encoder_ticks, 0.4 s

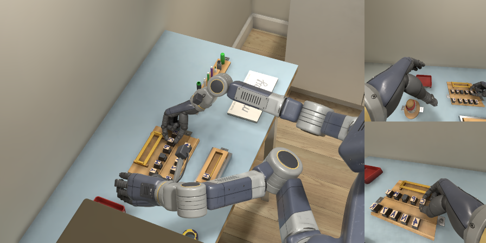R joints 24 60 -45 44 74 -57 2, 700 -131 33, -8 60 -80, 99 13 0, 7, tips 15 30 124, 15 62 125, 6 44 74, -10 40 66, -22 40 60. L joints -45 87 62 109 -43 -92 -10, 559 174 291, 39 -51 -77, -87 -47 -13, 96, tips 15 12 123, 21 -106 124, 4 -106 125, -13 -107 122, -28 -104 102. Torso joints 495. Camera -46 810 1545, 38 -52 -77, -84 -53 -6
2317,2735,1532,2551,2895,1400,2068,7,15,30,124,15,62,125,6,44,74,-10,40,66,-22,40,60,1533,3042,2750,3294,1556,1000,1929,96,15,12,123,21,-106,124,4,-106,125,-13,-107,122,-28,-104,102,495

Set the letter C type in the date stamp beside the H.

2321,2745,1532,2566,2889,1387,2088,0,16,39,122,17,52,122,6,44,72,-10,40,64,-21,40,58,1533,3042,2750,3294,1556,1000,1929,96,15,12,123,21,-106,124,4,-106,125,-13,-107,122,-28,-104,102,495
